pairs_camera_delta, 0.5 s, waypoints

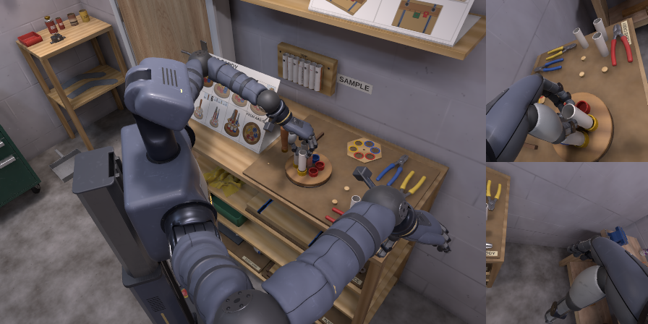R 350 177 770, 9 71 70, 96 -25 13, 96, tips 15 -12 123, 21 106 124, 4 106 125, -13 107 122, -28 104 102. L 203 -31 1245, 13 74 66, -96 -7 27, 17, tips 14 -32 123, 24 -65 125, 5 -62 124, -10 -43 56, -22 -42 51. Base. Camera 1004, -9 -71 -70

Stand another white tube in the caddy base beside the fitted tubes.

R: position x=+0 y=+0 z=+0 | L: position x=+2 y=+11 z=+10 rotation rx=+0.1 ry=-0.1 rz=+0.0 grip=-15 thumb thumb_x=+3 thumb_y=-19 thumb_z=-7 index index_x=-2 index_y=+13 index_z=-4 middle middle_x=+0 middle_y=+7 middle_z=-3 ring ring_x=-1 ring_y=+0 ring_z=+0 little little_x=+1 little_y=+1 little_z=+1 | base forward=+0 left=+0 turn_left=+0.0
